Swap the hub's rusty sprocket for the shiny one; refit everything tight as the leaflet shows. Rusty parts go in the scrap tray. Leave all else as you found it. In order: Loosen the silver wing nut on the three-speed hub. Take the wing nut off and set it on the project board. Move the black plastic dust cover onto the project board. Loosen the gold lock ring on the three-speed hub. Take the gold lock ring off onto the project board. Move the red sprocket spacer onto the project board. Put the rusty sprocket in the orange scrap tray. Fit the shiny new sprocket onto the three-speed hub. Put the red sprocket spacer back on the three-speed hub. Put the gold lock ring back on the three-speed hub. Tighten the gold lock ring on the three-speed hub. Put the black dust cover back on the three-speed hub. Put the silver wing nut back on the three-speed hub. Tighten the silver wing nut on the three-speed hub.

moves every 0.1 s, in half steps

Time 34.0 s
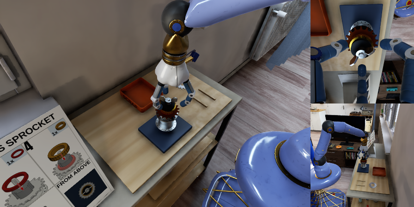C549 R514615357500600500512500401065t500462646i538524645m467519647e589524343

R499500501499608499500i498498501
R500500500500606500500i495495502
R500500500500606500500i495496501
R500500500499606499500
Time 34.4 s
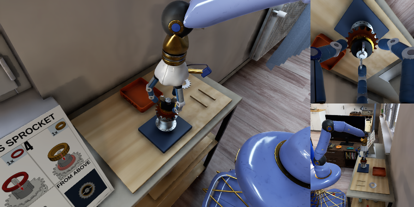C549 R514615357500600500436500423061t500462646i534520647m467519647e588524339

R500500500499608499500
R500500500499608499500
R500500500499606499500
R500500500500606500500
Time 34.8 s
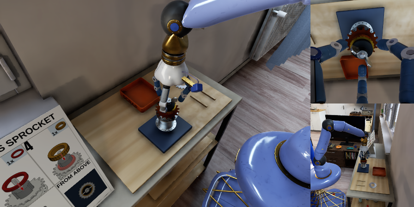C549 R513615357500600500400500493061t500462646i533519647m467519647e587524337

R500500500500608500500
R500498500499608499500
R500498500499606499500
R501500501500606500500
